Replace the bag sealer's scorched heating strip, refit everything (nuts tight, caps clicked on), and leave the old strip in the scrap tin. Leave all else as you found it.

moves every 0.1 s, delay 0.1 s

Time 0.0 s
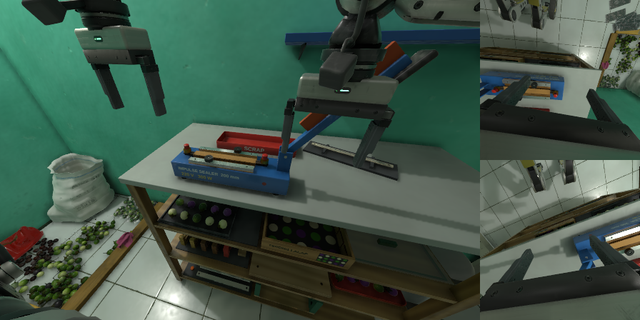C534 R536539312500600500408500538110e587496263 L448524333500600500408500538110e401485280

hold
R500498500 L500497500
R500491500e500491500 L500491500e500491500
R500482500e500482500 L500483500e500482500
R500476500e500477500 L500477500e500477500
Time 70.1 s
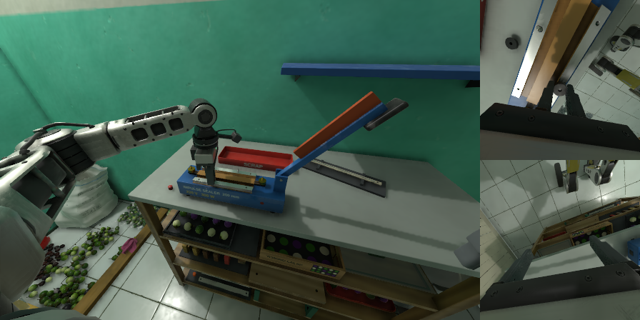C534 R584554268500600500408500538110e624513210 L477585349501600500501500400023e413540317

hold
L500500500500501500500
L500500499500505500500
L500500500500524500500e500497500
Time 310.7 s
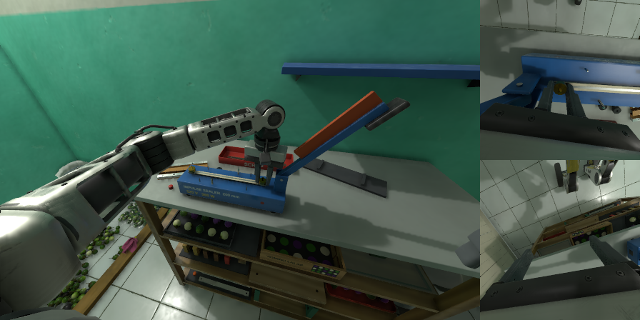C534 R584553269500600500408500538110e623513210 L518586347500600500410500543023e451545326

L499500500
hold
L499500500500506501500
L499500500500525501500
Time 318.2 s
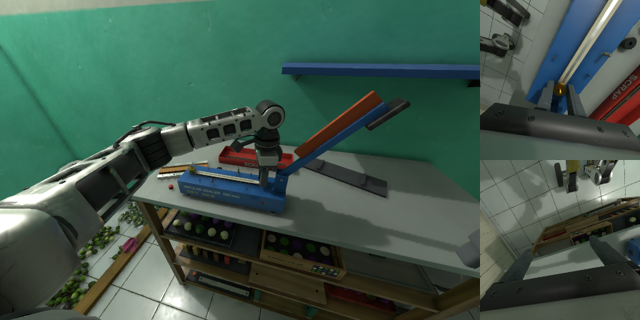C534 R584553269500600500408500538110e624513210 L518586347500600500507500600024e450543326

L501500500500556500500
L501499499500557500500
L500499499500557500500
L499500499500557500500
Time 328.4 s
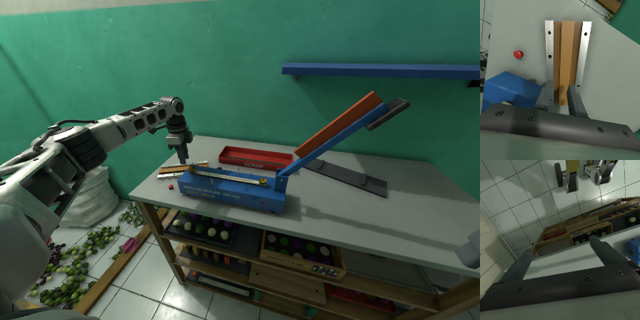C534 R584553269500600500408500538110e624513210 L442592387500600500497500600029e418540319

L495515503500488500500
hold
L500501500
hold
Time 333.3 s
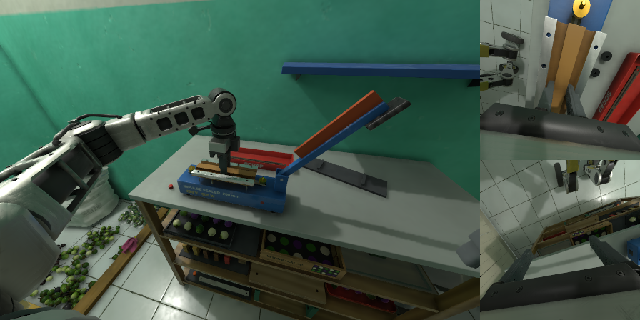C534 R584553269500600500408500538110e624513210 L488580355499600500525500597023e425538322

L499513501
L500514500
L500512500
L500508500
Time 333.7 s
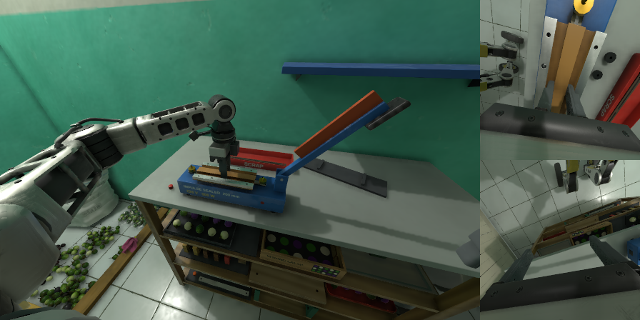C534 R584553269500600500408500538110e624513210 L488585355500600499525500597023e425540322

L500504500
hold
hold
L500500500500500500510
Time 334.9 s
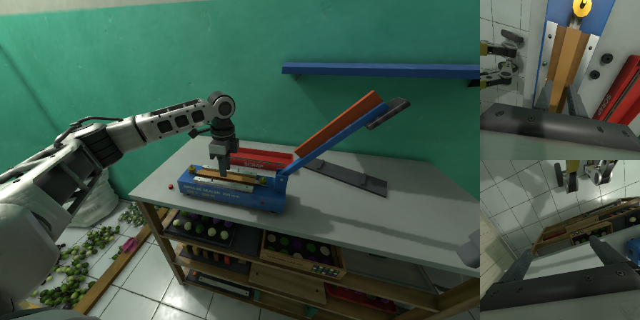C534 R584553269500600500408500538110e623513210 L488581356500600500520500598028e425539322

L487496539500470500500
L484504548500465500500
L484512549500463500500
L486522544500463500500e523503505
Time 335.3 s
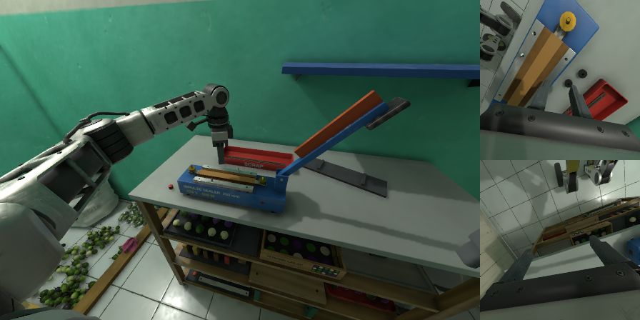C534 R584553269500600500408500538110e624513210 L482580373501600499476501597037e430538324

L489535534501463501500e521506504
L492538522501468501500e516512502
L496532511501476500500e508514500
L499521503501486500500e502508500
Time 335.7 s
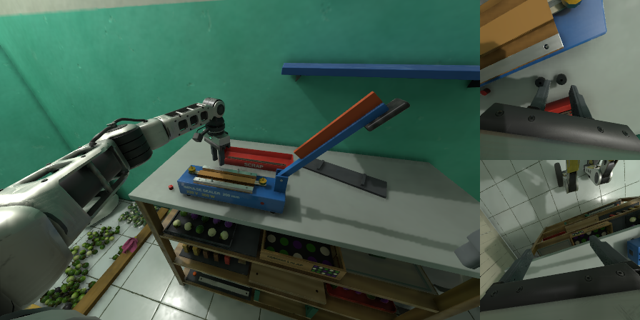C534 R584554269500600500408500538110e624513210 L478594386500600499432501573037e439541325

L500509500e500504500
L500501500500499500500
L500500500
hold
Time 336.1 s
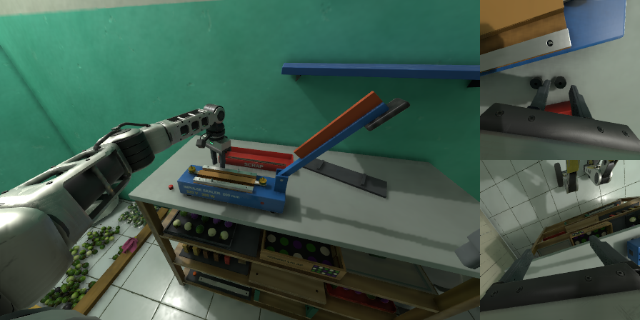C534 R584553269500600500408500538110e624513210 L478598386500600500426500567037e440543325

hold
L500503501
L500507501
L500513500
L500516500
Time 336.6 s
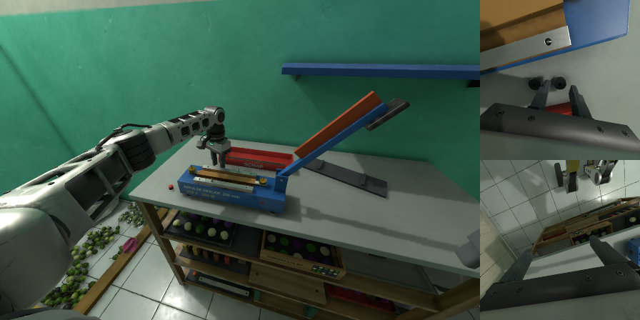C534 R584553269500600500408500538110e624513210 L478600386500600500426500568037e440544325

L500514500
L500508500
L501503500
L501501500
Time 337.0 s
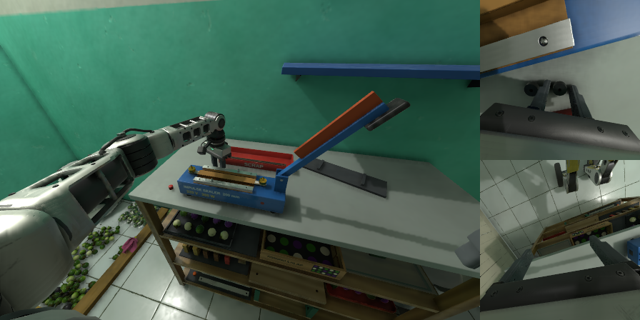C534 R584553269500600500408500538110e624513210 L478605386500600500426500568037e441546325

hold
hold
L500500500501500500463
hold
hold
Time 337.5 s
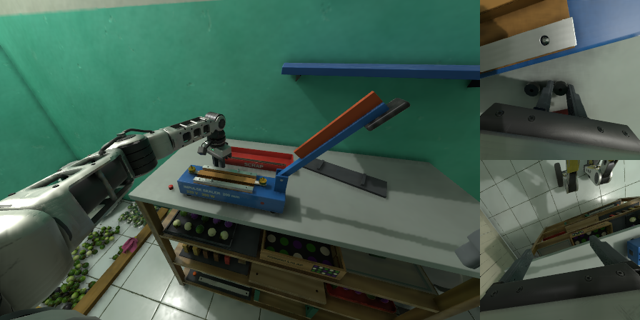C534 R584553269500600500408500538110e624513210 L478605386500600501426500568023e441546325

hold
L500496500499497500500
L500487500500491500500
L500479500500487500500
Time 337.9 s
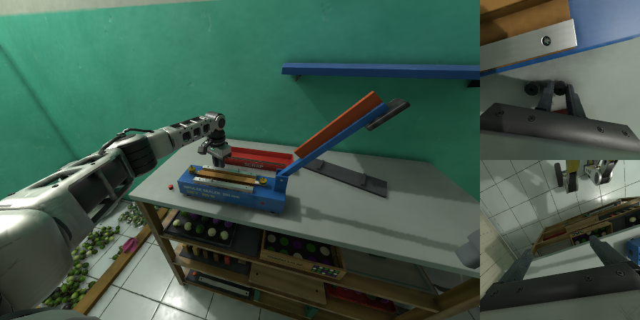C534 R584553269500600500408500538110e624513210 L478604386500600500424500565023e441546325

L499476500500486500500
L500472497500483500500
L500466492500477500500
L499463482500473500500e482486499
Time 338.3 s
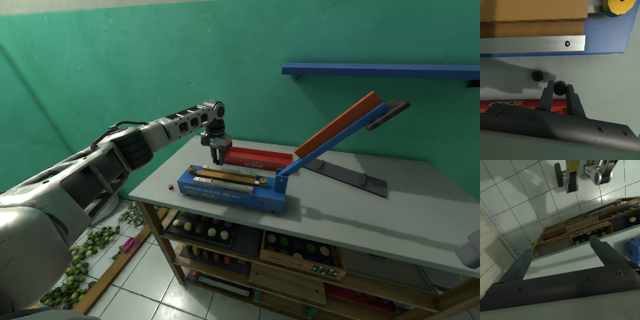C534 R584553269500600500408500538110e624513210 L478592385500600501411500545023e439542325

L499466470499470500500e473488495
L499473460499468500500
L499481453499467500500
L499487450499467500500
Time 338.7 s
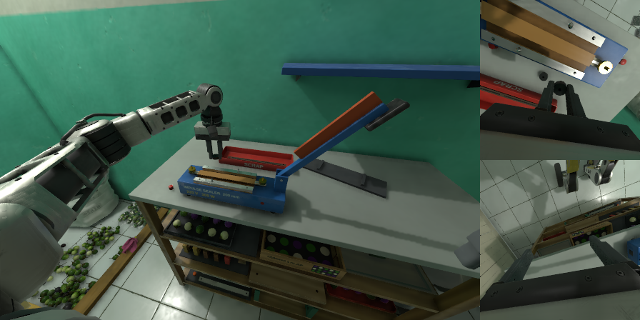C534 R584554269500600500408500538110e624513210 L478579372500600501400500501023e428538323

L499490450499468500500
L500496456499471500500
L500503466499477500500
L500511478499482500500
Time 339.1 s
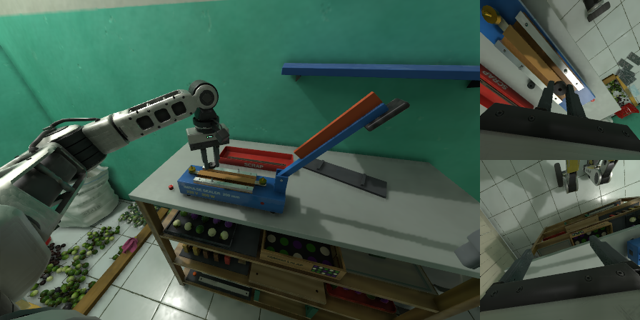C534 R584554269500600500408500538110e624513210 L478576353500600501409500458023e417539319

L500516491499486499500
L500514498499490500500
L500507501500495500500
hold
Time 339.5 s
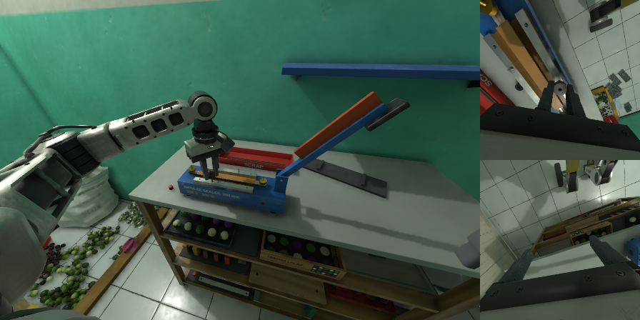C534 R584554269500600500408500538110e624513210 L477581349499600500418499442023e415542317

hold
L500505500
L500509500500501499500
L500509500
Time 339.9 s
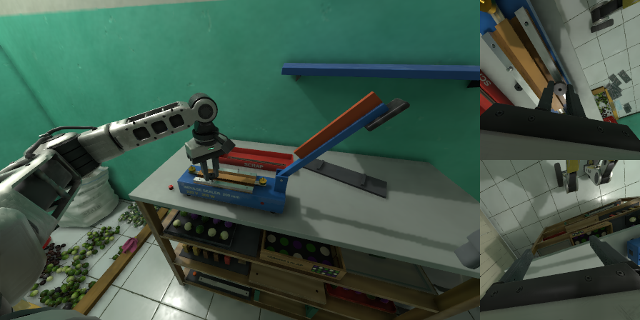C534 R584554269500600500408500538110e624513210 L477583349500600500418500442023e415542317

L500506500
L500503500e499497500
hold
hold
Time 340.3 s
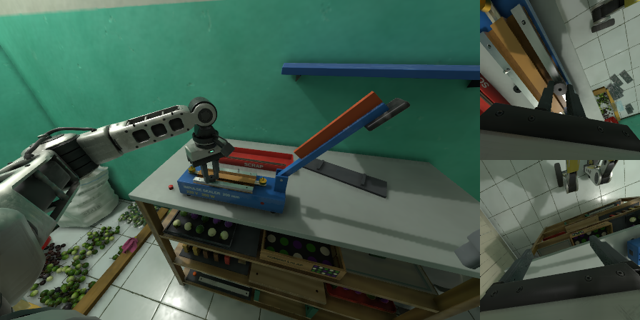C534 R584553269500600500408500538110e624513210 L477584349501600500418501443023e414543317

hold
L500501500500523500500
L500501500500546500500
L501501500500555500500
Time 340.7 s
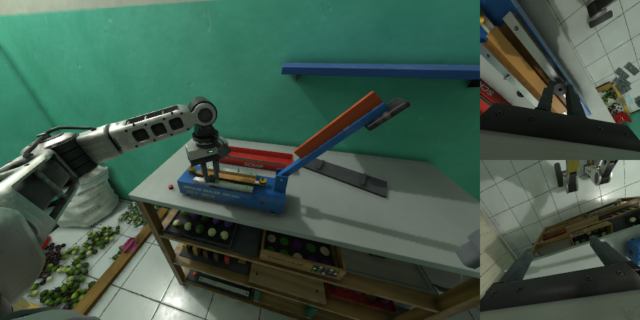C534 R584553269500600500408500538110e624513210 L477584349501600500407501462023e414542317

L501501500500556500500
L501501500500556500500
L501501499500556500500e501496501
L500501499500556500500
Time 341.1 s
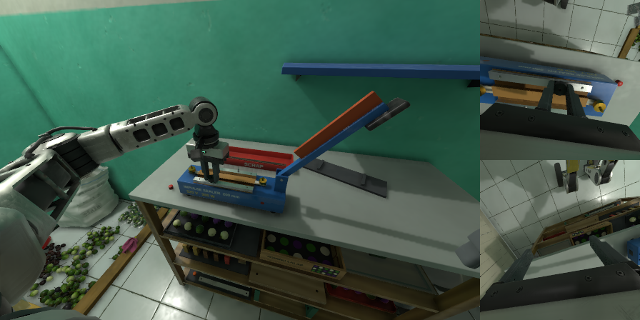C534 R584553269500600500408500538110e624513210 L478584349500600500409500542023e414542317

L500501499500556500500
L500501499500556500500
L500501499500556500500
L500501499500556500500
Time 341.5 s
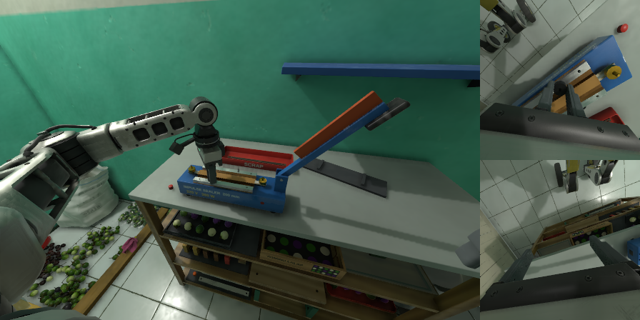C534 R584553269500600500408500538110e624513210 L478584349500600500469500595023e414541317

L500501499500556500500e499496500
L500501499500556500500
L500501499500556500500
L500501499500556500500
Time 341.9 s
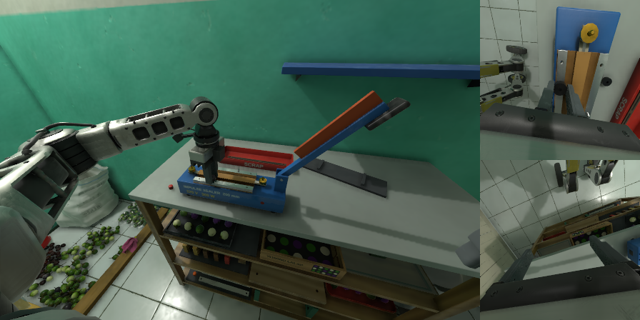C534 R584553269500600500408500538110e624513210 L478584349500600500549500587023e414540317

L500501499500556500500
L500501499500556500500
L500501499500556500500e498498499
L500501500500556500500
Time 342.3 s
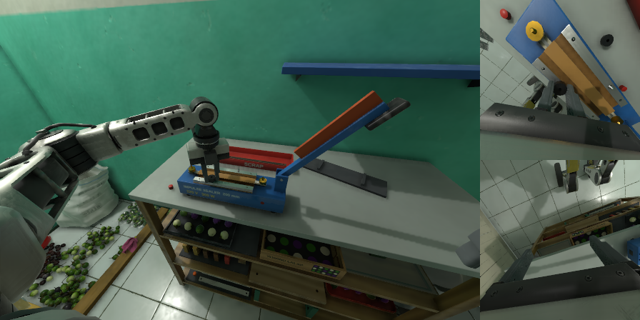C534 R584553269500600500408500538110e624513210 L478584349499600500597500523023e414541317

L500501500500556500500
L500501500500556500500
L500501500500553500500
L500501500500534499500
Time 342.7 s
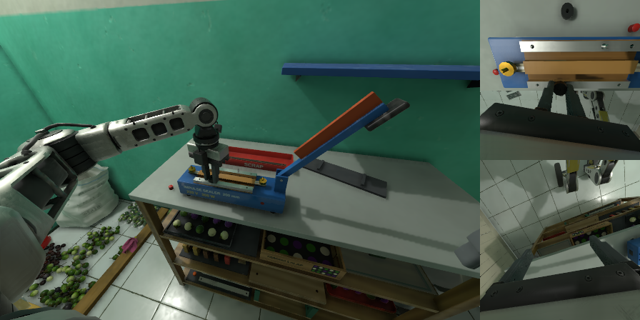C534 R584554269500600500408500538110e624513210 L477585349500600500583501445023e414541317

hold
L500501499500502500500
hold
L500501500500500500511
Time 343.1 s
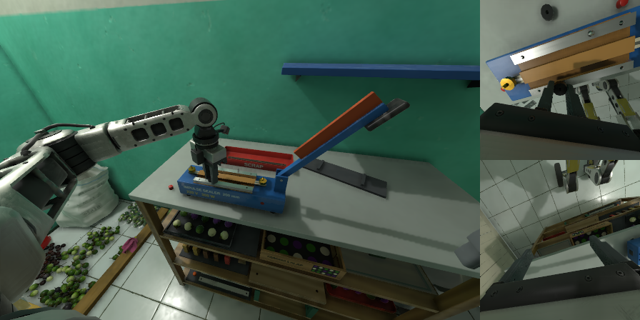C534 R584554269500600500408500538110e624513210 L477585349500600501570500429023e413541317

hold
hold
hold
L500500500500496500500
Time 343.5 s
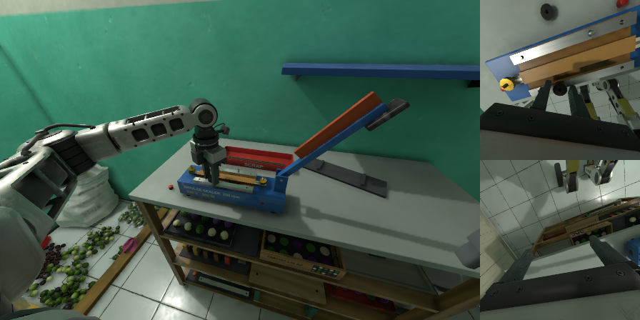C534 R584553269500600500408500538110e624513210 L477585349500600500570500429034e413541317

L500500500500476500500e499496500
L501500500500455500500
L500499501500445500500
L500500500500443500500
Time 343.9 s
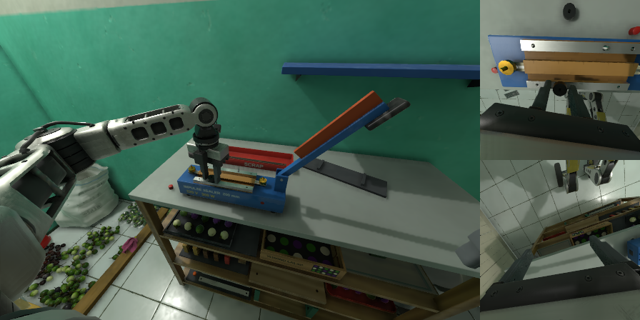C534 R584553269500600500408500538110e624513210 L478585349500600500594500466034e413540317

L500500500500442500500
L501500500500442500500
L500500500500443500500e500500500
L500500500500443500500
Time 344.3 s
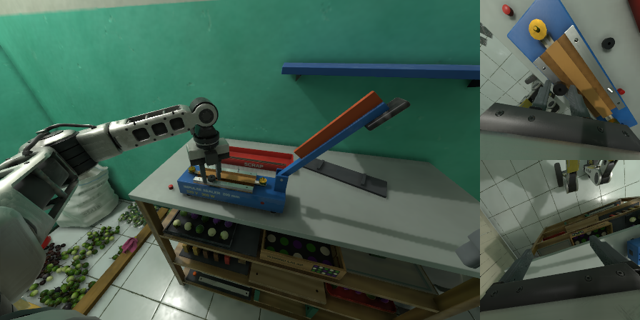C534 R584553269500600500408500538110e624513210 L478585349500600500588500548034e414541317

L500499500500443500500
L500500500500443500500
L500500500500443500500e500499500
L500500500500442500500
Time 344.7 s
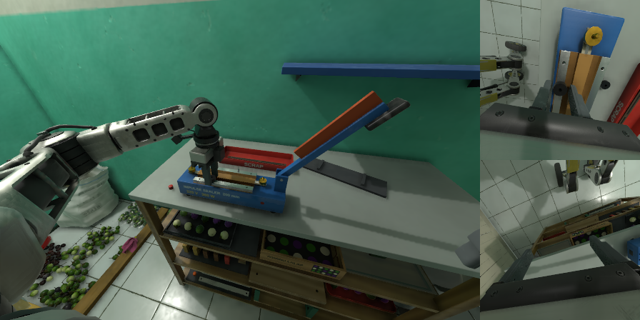C534 R584553269500600500408500538110e624513210 L478585349500600500523500597034e414542317

L500500500500442500500
L500500500500443500500
L500500500500443500500
L500500500500443500500e500500500
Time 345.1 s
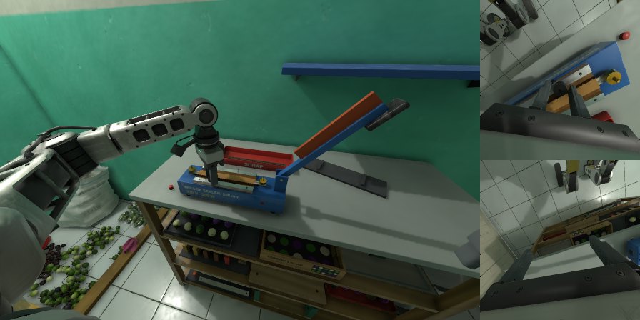C534 R584554269500600500408500538110e624513210 L478585349500600500442500582034e414542317

L500500500500443500500
L500500500500443500500
L500500500500442500500
L500500500500442500500e499498500
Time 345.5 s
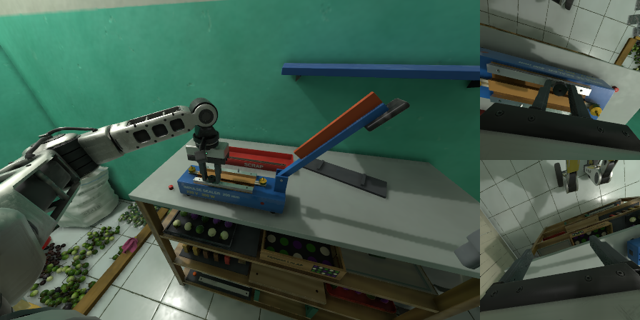C534 R584554269500600500408500538110e624513210 L477585349500600500401500511034e414543317

L500500500500443500500
L500500500500443500500
L500500500500443499500
L500500500500443500500
